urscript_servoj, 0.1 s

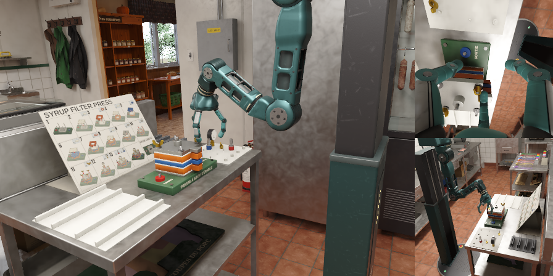R joints -2 -3 129 -15 -89 -160, 393 -21 132, 0 1 -100, -92 40 0, 86, tips 0 -53 152, 46 26 153, -42 24 152. Torso joints 831. Base. Camera -231 902 435, 54 -80 -27, -84 -55 -4
servoj([-0.0264, -0.0483, 2.2567, -0.2705, -1.5576, -2.7928])
rq_move(106)
set_thumb([0.000, -0.053, 0.152])
set_index([0.046, 0.026, 0.153])
set_middle([-0.042, 0.024, 0.152])
set_torso([0.831])
set_base([0.000, 0.000, 0.0000])

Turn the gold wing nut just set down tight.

servoj([-0.0268, 0.0314, 2.1642, -0.2707, -1.5455, -2.7907])
rq_move(101)
set_thumb([0.000, -0.053, 0.153])
set_middle([-0.045, 0.026, 0.153])
